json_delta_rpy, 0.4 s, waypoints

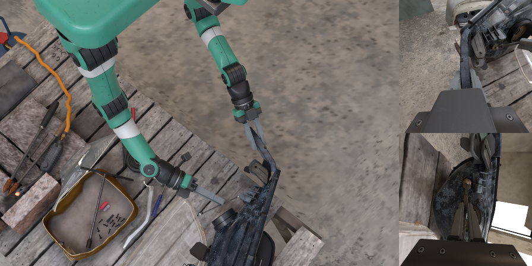R 385 -138 926, 88 35 -32, 30 10 95, 8. L 349 81 946, 72 -24 -65, -31 -95 1, 22. Base. Camera 650 -521 2559, -26 28 -92, 72 70 1

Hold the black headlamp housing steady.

{"right": {"position": {"x": 3.8, "y": 10.0, "z": -2.6}, "rotation": {"roll": 0.0, "pitch": 0.0, "yaw": 0.1}, "grip": 0.00}, "left": {"position": {"x": 0.5, "y": 0.2, "z": 0.0}, "rotation": {"roll": 0.3, "pitch": -0.1, "yaw": 0.1}, "grip": 0.16}}
